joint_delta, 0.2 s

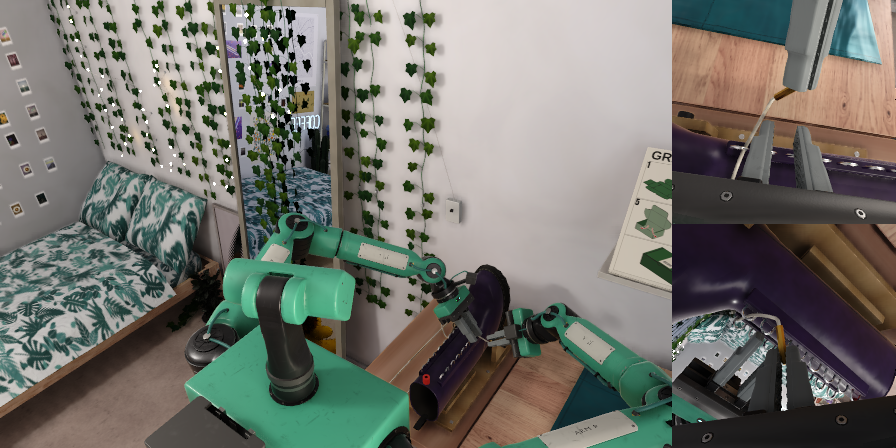R joints 95 40 -110 90 -40 43 61, 644 -88 940, 0 75 -66, -63 -51 -59, 6. L joints 98 22 -114 83 -46 40 -53, 651 -32 926, -1 -64 -76, -100 1 1, 19. Torso joints 605. Base. Camera -308 -469 1903, 63 58 -51, 63 -77 -10

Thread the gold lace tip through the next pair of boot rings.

R541488440502557479736494 L494503505511503486499500 T499 B500500500
